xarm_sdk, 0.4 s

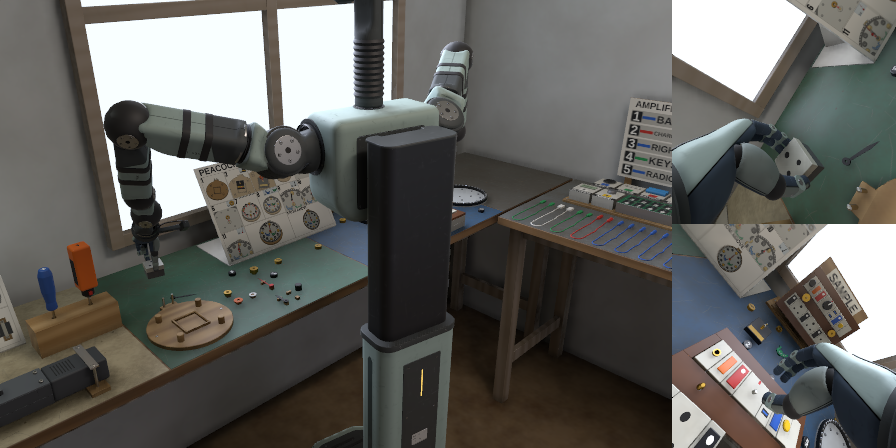R 416 -408 109, 1 -1 -100, 98 20 1, 25, tips 13 21 104, 20 58 106, 5 58 105, -8 34 56. L 392 438 114, 0 0 -100, -100 3 0, 40, tips 13 -12 104, 21 -64 105, 5 -64 105, -8 -36 47. Base. Camera -1016 710 800, 79 -46 -40, -51 -86 -2
right.set_servo_cartesian([416.4, -408.0, 108.9, 179.4, 0.5, 101.4])
right.set_gripper_position(261)
right.move_thumb(13.3, 20.6, 104.3)
right.move_index(20.0, 57.8, 105.9)
right.move_middle(4.9, 58.2, 105.2)
right.move_ring(-8.2, 33.9, 55.7)
left.set_servo_cartesian([391.7, 438.5, 113.9, -179.9, 0.0, -91.5])
left.set_gripper_position(417)
left.move_thumb(12.7, -12.1, 104.5)
left.move_index(20.6, -64.2, 105.4)
left.move_middle(5.3, -64.2, 105.3)
left.move_ring(-8.2, -35.6, 47.2)
base.move(0.0, 0.0, 0.0)

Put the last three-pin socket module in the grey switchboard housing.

right.set_servo_cartesian([415.1, -407.9, 115.3, 179.4, 0.5, 101.4])
right.set_gripper_position(266)
right.move_thumb(13.0, 20.6, 104.2)
right.move_index(20.0, 57.7, 105.9)
right.move_middle(5.1, 57.9, 105.4)
right.move_ring(-8.1, 33.9, 55.8)
left.set_servo_cartesian([380.6, 437.9, 113.8, -180.0, 0.0, -90.0])
left.set_gripper_position(259)
left.move_thumb(14.1, -35.0, 99.5)
left.move_index(19.5, -53.3, 103.5)
left.move_middle(4.5, -52.7, 102.2)
left.move_ring(-8.1, -34.9, 47.9)
